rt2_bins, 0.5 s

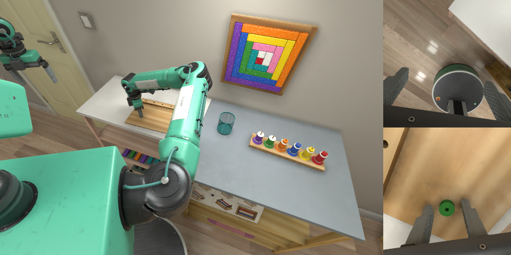R 663 -118 22, 0 0 -100, -97 -23 0, 41. L 637 239 296, 0 0 -100, 0 -100 0, 110. Base. Camera -77 -271 753, 62 -13 -77, -17 -98 2

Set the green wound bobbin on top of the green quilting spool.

0 128 127 140 128 128 128 216 128 128 128 128 128 128 0 128 128 128
